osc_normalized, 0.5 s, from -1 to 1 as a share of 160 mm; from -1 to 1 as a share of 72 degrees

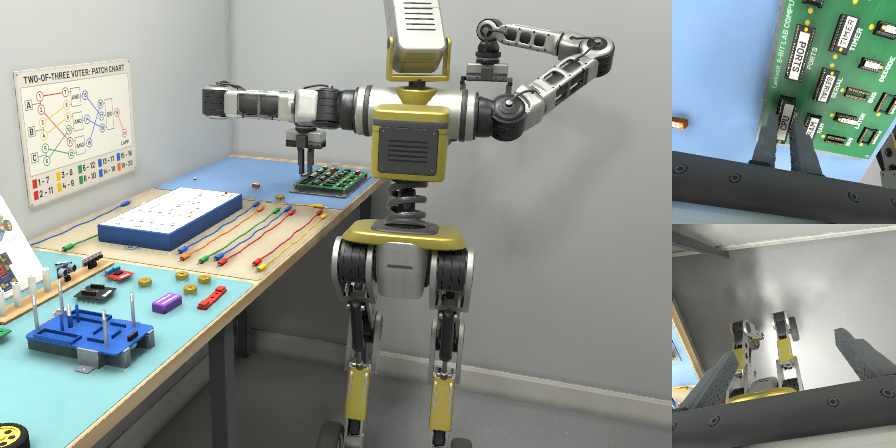R 309 -171 266, 0 -1 -100, 0 -100 1, 110. L 280 335 57, 0 0 -100, -12 -99 0, 15. Base. Camera -1693 -133 536, 94 18 -30, 19 -98 2

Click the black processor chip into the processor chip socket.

[0.000, 0.000, 0.000, 0.000, 0.000, 0.000, -1.00, -0.005, 0.004, -0.090, 0.000, 0.000, 0.000, 1.00, 0.000, 0.000, 0.000]
